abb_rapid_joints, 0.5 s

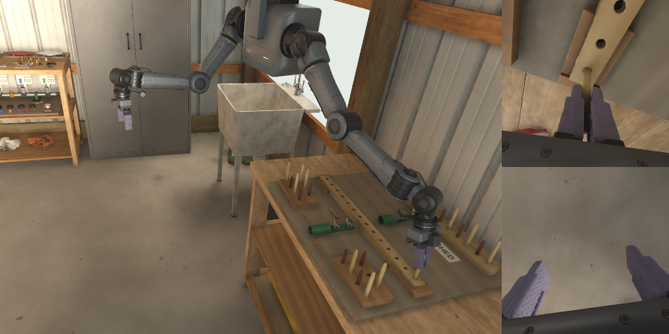R joints 33 -2 14 70 -38 -105 26, 595 -266 170, 0 0 -100, 0 100 0, 94. L joints 7 47 90 34 14 -66 -18, 60 921 107, 2 26 -97, -100 6 0, 11. Torso joints 607. Base. Camera 985 1277 870, -50 -70 -50, -84 54 9
T_ROB_R: MoveAbsJ [32.9,-2.0,13.9,70.1,-37.8,-105.0,26.2], vmax, fine, tool0;
T_ROB_R: g_MoveTo 94.0;
T_ROB_L: MoveAbsJ [7.1,47.3,90.0,34.2,14.3,-65.6,-18.2], vmax, fine, tool0;
T_ROB_L: g_MoveTo 11.1;
Set_torso [606.9];
Set_base [0.0,0.0,0.0];

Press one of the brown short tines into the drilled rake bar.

T_ROB_L: MoveAbsJ [7.1,46.2,89.3,38.2,15.3,-68.6,-18.7], vmax, fine, tool0;
T_ROB_L: g_MoveTo 26.1;
Set_base [0.1,0.1,0.0];
